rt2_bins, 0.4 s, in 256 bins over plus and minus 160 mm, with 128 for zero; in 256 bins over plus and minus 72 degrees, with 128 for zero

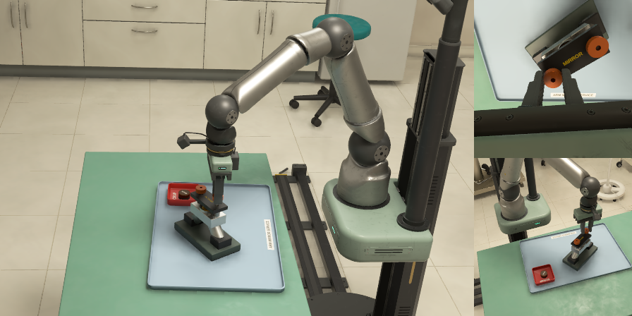R 487 264 155, 0 0 -100, 3 -100 0, 25. Camera 662 1833 1106, -12 -87 -47, -99 10 6

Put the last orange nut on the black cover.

0 128 128 122 128 128 156 254
